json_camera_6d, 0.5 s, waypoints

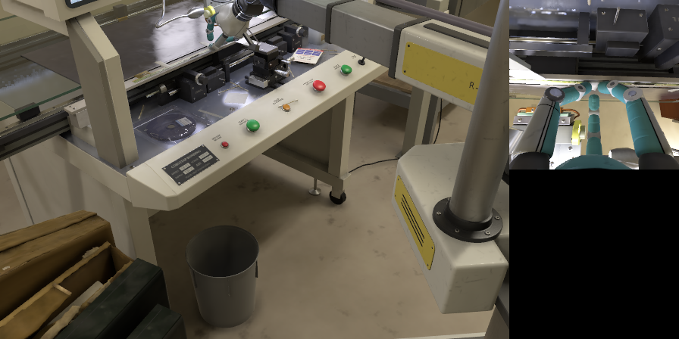R -111 -357 1425, -52 31 79, -84 0 -55, 13, tips 0 -13 146, 12 8 147, -13 7 147. Camera 1432, -3 -82 -58
{"arm": {"position": [-0.111, -0.357, 1.425], "rotation": [0.173, 0.950, -0.259, -0.836, 0.003, -0.549], "gripper": 0.013, "thumb": [0.000, -0.013, 0.146], "index": [0.012, 0.008, 0.147], "middle": [-0.013, 0.007, 0.147]}}

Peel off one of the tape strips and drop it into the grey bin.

{"arm": {"position": [-0.112, -0.357, 1.426], "rotation": [0.172, 0.951, -0.257, -0.835, 0.002, -0.550], "gripper": 0.000, "thumb": [0.000, -0.003, 0.142], "index": [-0.001, 0.000, 0.139], "middle": [0.001, 0.000, 0.139]}}
